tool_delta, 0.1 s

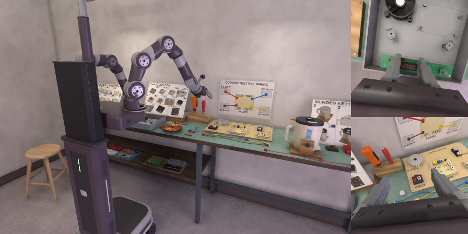R 201 284 1419, 48 53 70, 83 0 -57, 94. L -326 490 1599, 14 93 33, 90 1 -43, 39. Base. Camera 575, 0 29 96, 100 1 0

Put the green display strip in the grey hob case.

R500500500500500500500 L493500511500500500461
